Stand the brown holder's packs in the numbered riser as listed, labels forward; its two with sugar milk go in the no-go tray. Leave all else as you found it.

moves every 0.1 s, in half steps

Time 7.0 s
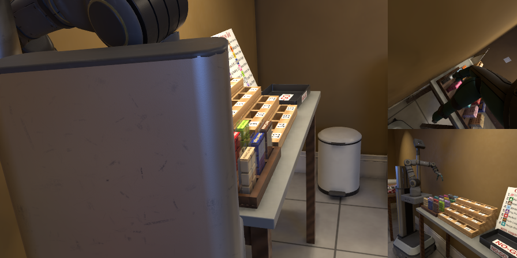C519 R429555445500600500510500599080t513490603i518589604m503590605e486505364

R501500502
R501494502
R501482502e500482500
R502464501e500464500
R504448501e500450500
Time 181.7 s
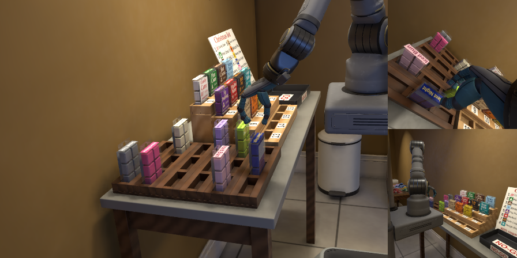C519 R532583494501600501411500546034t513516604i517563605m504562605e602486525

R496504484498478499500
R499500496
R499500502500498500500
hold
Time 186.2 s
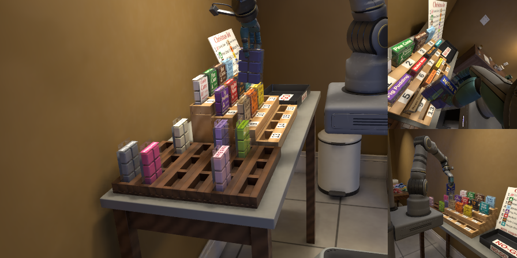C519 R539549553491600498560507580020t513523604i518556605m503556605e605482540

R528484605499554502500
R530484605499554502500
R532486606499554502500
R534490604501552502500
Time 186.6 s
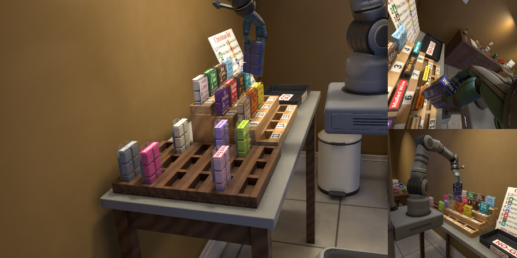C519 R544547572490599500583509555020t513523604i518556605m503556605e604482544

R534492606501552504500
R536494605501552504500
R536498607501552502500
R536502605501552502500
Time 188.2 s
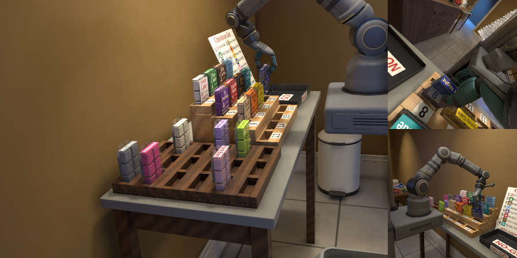C519 R559577617492599513593512464020t513523604i518556605m503556605e581497560

R500502500
hold
hold
R503510503498500501500
R505522503495498503500
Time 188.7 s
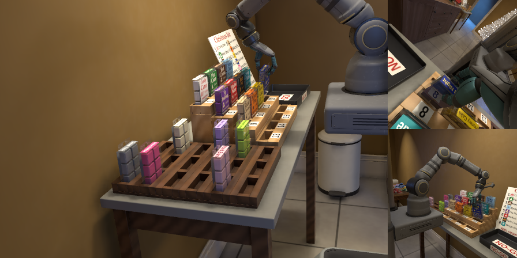C519 R559578617491599512593512464020t513523604i518556605m503556605e581497561

R508522502
R507514498
R503506495
R497506495498500499500
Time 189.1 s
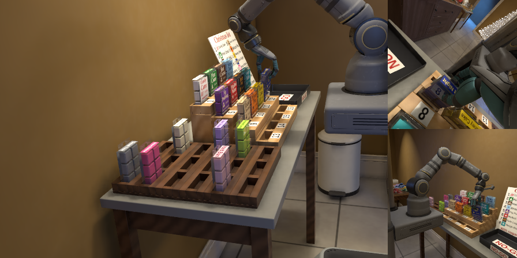C519 R560581616491599511593513465020t513523604i518556605m503556605e581497561

R493514504493500496500t500513496i499493498m501495498
R490520514488500493500
R489524520484500490500
R489524518484500490500
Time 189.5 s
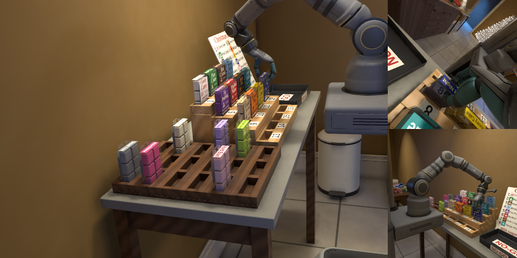C519 R558585618496600503593505464020t513523604i517556605m504556605e577502565

R493522512486500490500
R495518509491500494500
R497510505
R498504501498500499500
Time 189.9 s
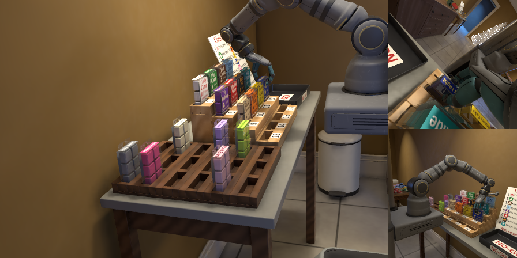C519 R557588619499600498593500464020t513523604i517556605m504556605e574509569

R500500500
hold
hold
Rt500506498i500496499m500497499
R500496500t501500500i500499500m500499500
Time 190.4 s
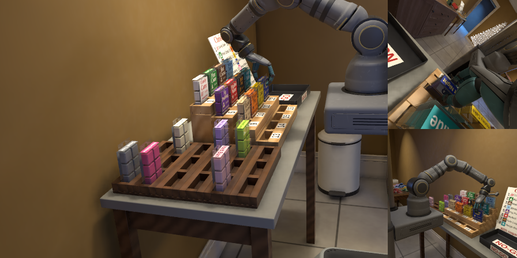C519 R557588619499600498593500464020t513523604i517556605m504556605e574509569

Rt500499500i500501500m500501500
Rt500499500i500502500m500502500
Rt500499500i500503500m500503500
R499492502t500498500i500503500m500503500
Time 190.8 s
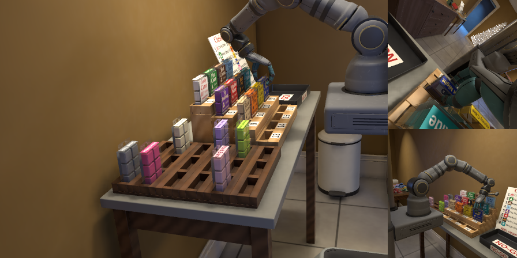C519 R557587619499600498593500464025t513521604i517558605m504558605e574509569

R499474502t500496500i500505500m500504500
R500454500500498500500i500503500
R500428500500492500500m499502500
R498412499500482500500t499498500
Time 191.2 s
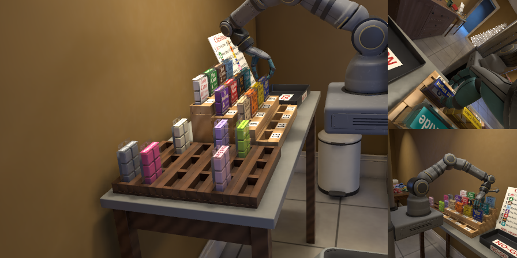C519 R557580619499600498594500466032t513517604i517562605m504562605e576506568

R489414493500468500500
R476428483500456500500
R458446472500444500500
R444456462500438500500
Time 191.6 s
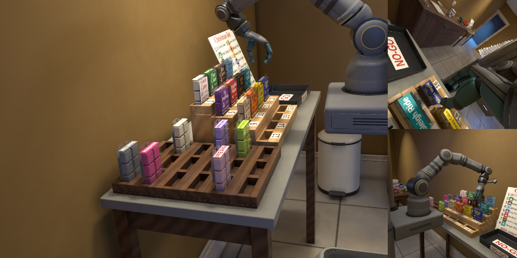C519 R554567617500600498600500490033t513516604i517562605m503562605e579499562

R435462456500434500500
R433466455501434498500
R431470455502432501500
R429472454502432501500
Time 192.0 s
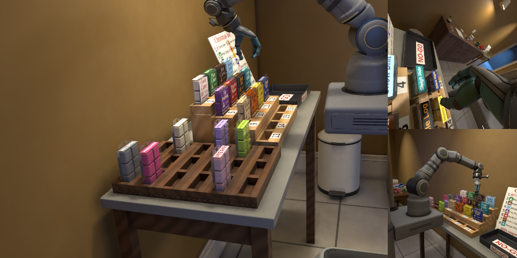C519 R542560609501600498595500532033t512516604i517562605m503562605e580496555

R430474452500434500500
R430474452500434500500
R430474452500434500500
R428476452499434502500
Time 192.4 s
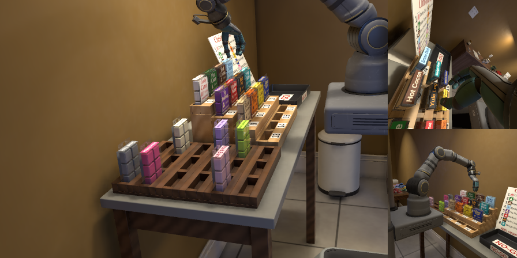C519 R529555600501600499573500568033t512516604i517562605m503562605e581495549

R428478452499434502500
R428480452499434502500
R430482452502432501500
R430484450501432502500
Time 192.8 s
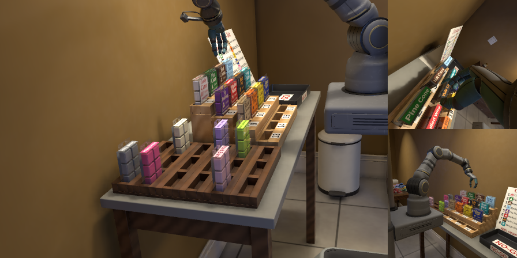C519 R516552591501600500539500592033t512516604i517562605m503562605e582494545

R432488451499432502500
R432490451499432502500
R432496451500432500500
R433500449500432500500
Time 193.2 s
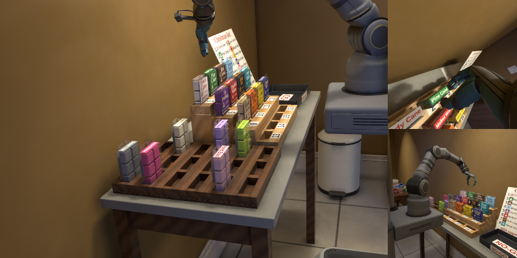C519 R503550581501600500497500600033t512516604i517562605m503562605e583493543

R433508447499432502500
R437516448499432502500
R442528447499432502500
R445538448498432501500
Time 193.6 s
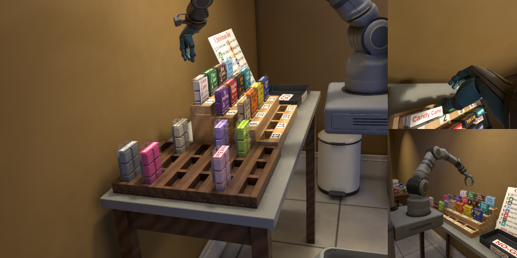C519 R492553571501600501455499589033t512516604i517562605m503562605e583493543

R447546449498432501500
R451550450498434501500
R458548454499434502500
R465542462499436502500
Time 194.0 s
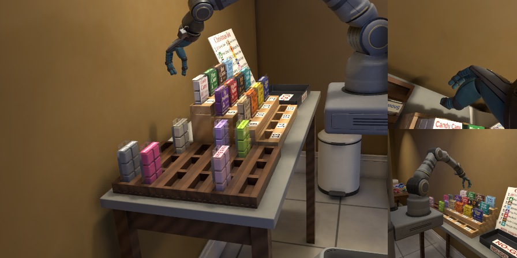C519 R483561561500600500422500563033t512516604i517562605m503562605e581495545

R477526477499444502500
R488512491498456499500
R498502499498474499500
hold
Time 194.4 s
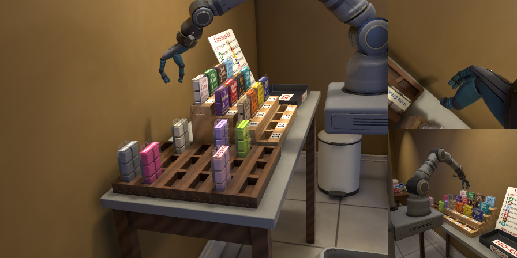C519 R479565558500600500407500538033t512516604i517562605m503562605e580496549

hold
hold
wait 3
R501502502
hold
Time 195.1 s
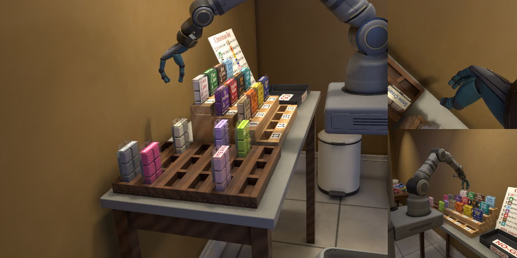C519 R480565558500600500407500537033t512516604i517562605m503562605e580495550

hold
hold
B500501500
B497507500
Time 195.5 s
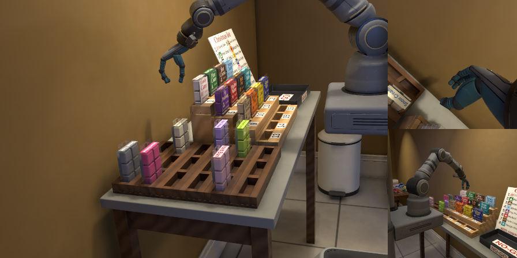C519 R480565558500600500407500537033t512516604i517562605m503562605e580495550

B492518500
B486532500
B481543499
B477550499
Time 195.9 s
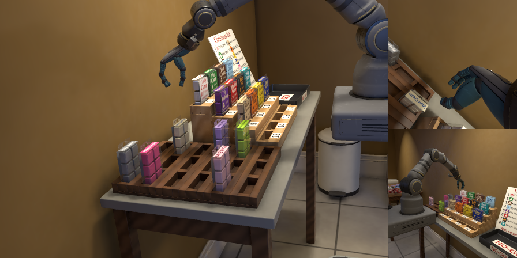C519 R481565542500600500407500537033t512516604i517562605m503562605e581495536

B475554500
B475555500
B477553499
B480546499
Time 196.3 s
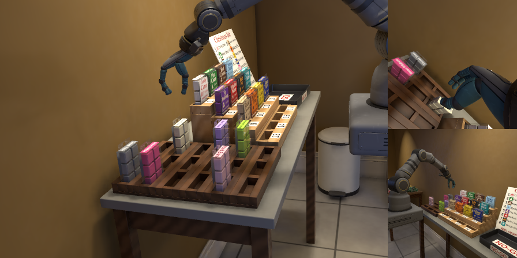C519 R483565517500600500407500537033t512516604i517562605m503562605e583495511

B484537500
B489525500
B495512500
hold
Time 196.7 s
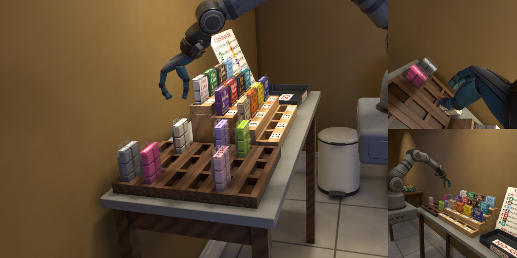C519 R484565507500600500407500537033t512516604i517562605m503562605e584495499

hold
hold
hold
hold
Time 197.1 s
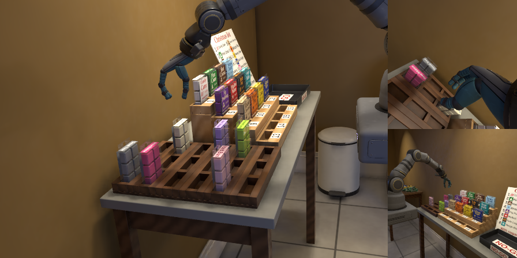C519 R483565508500600500407500537033t512516604i517562605m503562605e584495499

hold
R486514490
R469530477
R448550461
R436562452
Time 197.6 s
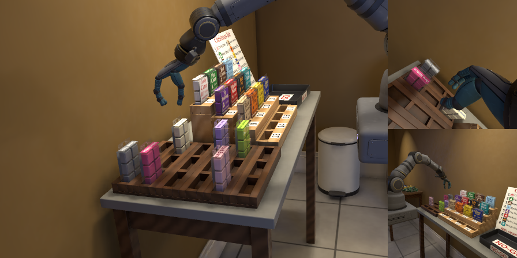C519 R479569504500600500407500537033t512516604i517562605m503562605e579500497

R430566446
R431564447
R443552456499498502500
R461538469
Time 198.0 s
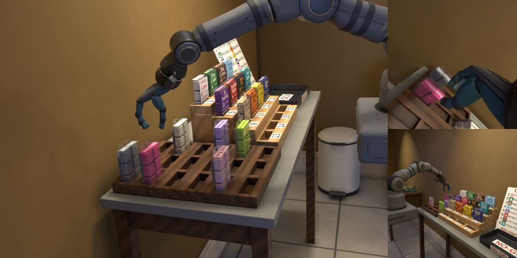C519 R467581494501600500407501537033t512516604i517562605m503562605e568517493

R479520484
hold
R498500499
hold
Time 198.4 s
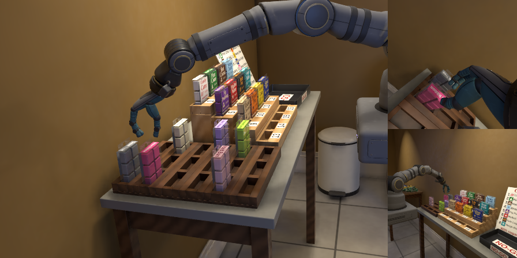C519 R464584492500600500407500536033t512516604i517562605m503562605e566522492

hold
R499516502
R498534501
R498550501
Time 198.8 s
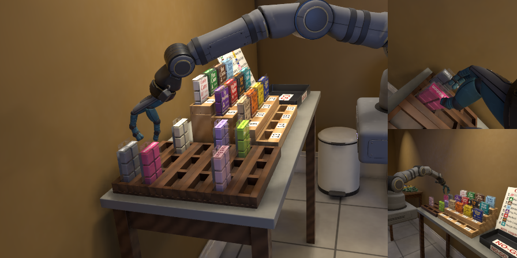C519 R463588492500600500407500537033t512516604i517562605m503562605e566524492

R499556502
R501550502
R501542502
R501526502
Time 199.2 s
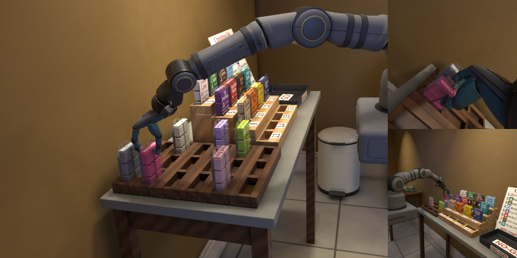C519 R463596492500600500407500536033t512516604i517562605m503562605e565528491

hold
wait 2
Rt500503500i500497500m500497500
Rt500509500i500492500m500491500
Rt500508500m500493500
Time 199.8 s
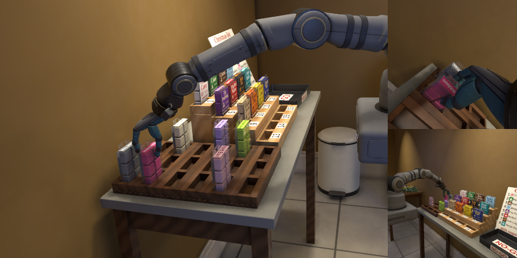C519 R463597492500600500407500536028t513519605i517559605m503559606e564529491

Rt500505499i500497499m500498499
Rt501509497i500496498m500498498
Rt501514496i500493498m500497498
R500494500m500496499
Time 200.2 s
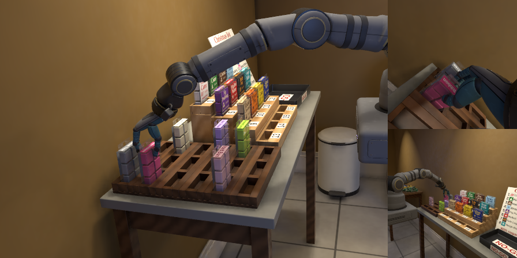C519 R463597492500600500407500536021t513523604i517557605m503557605e564529491

R500474500t501511497
R502450501500504500500t501511497i500492498m500495499
R503428503500516500500
R507418504500530500500
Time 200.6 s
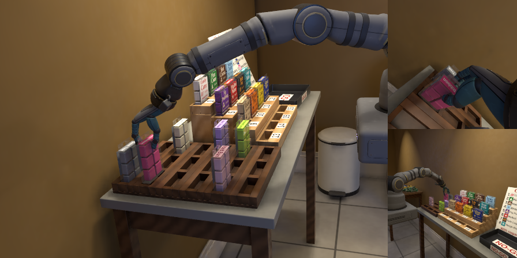C519 R463590492500600500408500539020t513523604i518556605m503557605e565526491

R522422512498546499500
R542434520498556499500
R560444531498564499500
R571450536498566499500
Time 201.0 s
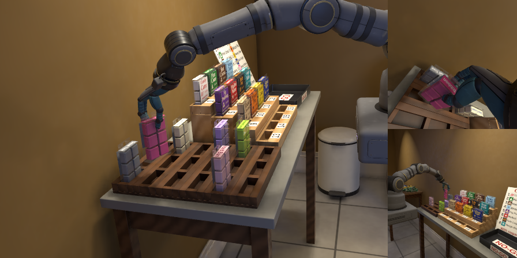C519 R469578495500600499425501566020t513523604i518556605m503556605e568518487

R577456537496568499500
R579458538496568499500
R581462538496568499500
R580462540498566499500
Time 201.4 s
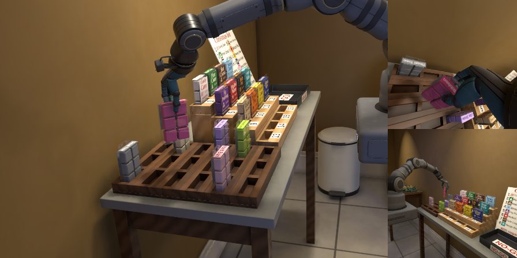C519 R483570501498600496459503591020t513523604i518556605m503556605e574508484

R582464541498566499500
R582466541498566501500
R582468541496566501500
R582468541496566501500
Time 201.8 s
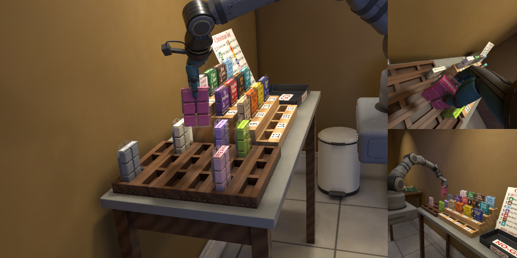C519 R497564508495600495499505600020t513523604i518556605m503556605e580501484

R582468542498566501500
R579470544498566501500
R579472546498566501500
R580474548498568501500
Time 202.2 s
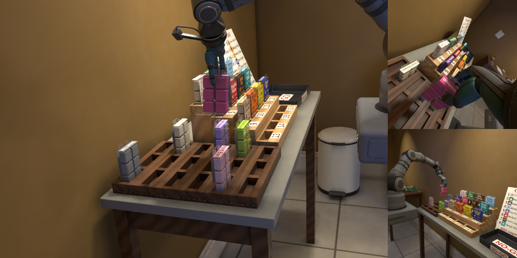C519 R512559516492600496539507592020t513523604i518556605m503556605e585496485

R580476548498568501500
R580476550499566502500
R577478552499566502500
R577482554499566502500
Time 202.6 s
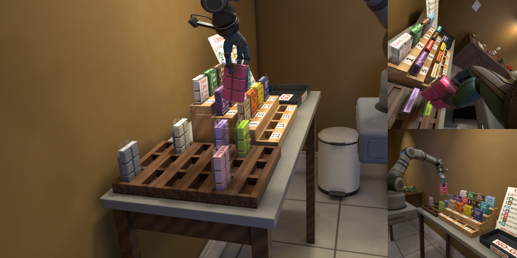C519 R526554525489599499573509568020t513523604i518556605m503556605e589492488

R574486555499566502500
R574492557499566502500
R570502556499568502500
R567516553501568502500
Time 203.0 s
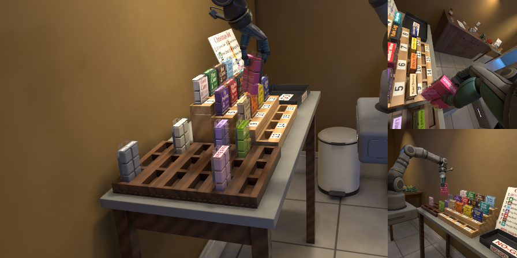C519 R539553535488599504594511531020t513523604i518556605m503556605e592489493

R558536546501568502500
R548558538501566502500
R531582525501558502500
R517600515501550502500
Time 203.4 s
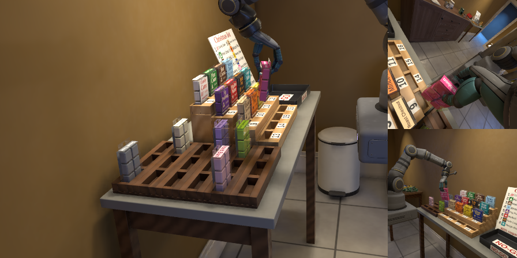C519 R548563542489599510599512491020t513523604i518556605m503556605e589491496

R507606506502542501500
R501604502502536501500
R499584502500528500500
R500564500499518502500
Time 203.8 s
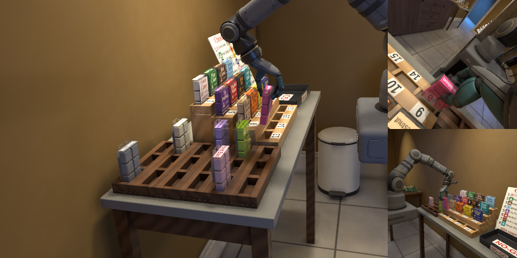C519 R549581543491599513594512468020t513523604i518556605m503556605e581498498

R500536500
hold
R501502502500500500500
R501498502
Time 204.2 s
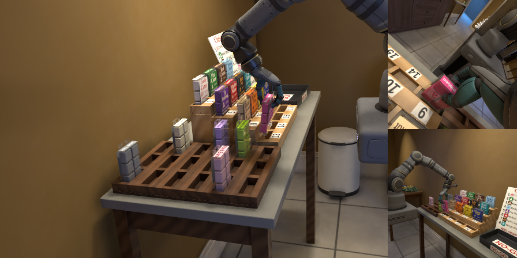C519 R549586543491599513592513464020t513523604i518556605m503556605e580500499

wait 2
R500498500
hold
R498498499
Rt500511497m501495498
R500498500
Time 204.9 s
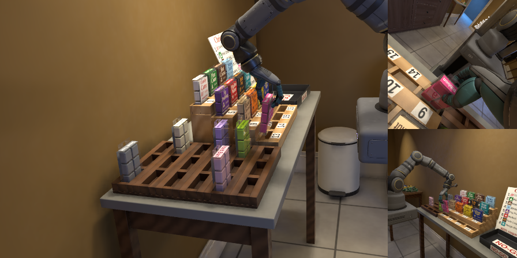C519 R549586543491599513593513464020t513523604i518556605m503556605e580500498

hold
hold
hold
R501512504499500498500
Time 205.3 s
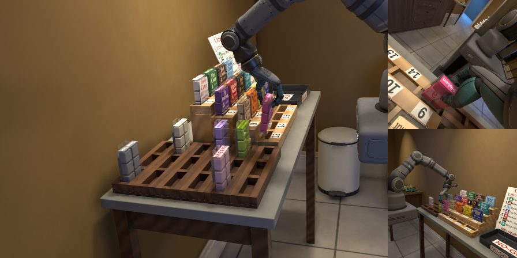C519 R549586543491599513593513464020t513523604i518556605m504556605e580500498

R500524506
R503524503499500498500
R504514499
R503508495
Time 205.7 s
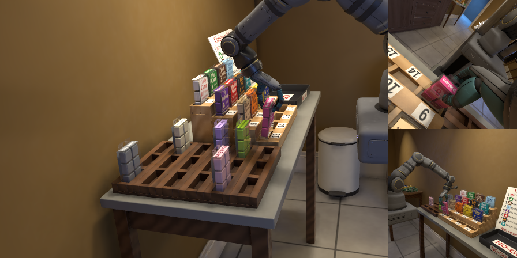C519 R549590543493599513593511464020t513523604i518556605m504556605e578502499

R499508496499500498500
R493514504493500494500
R490520514488500491500
R489524520484500490500
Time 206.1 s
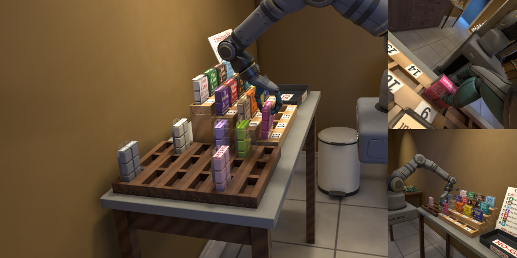C519 R548592544497600508593506464020t513523604i518556605m504556605e576505501

R491524518484500490500
R492522514486500492500
R495518509489500495500
hold
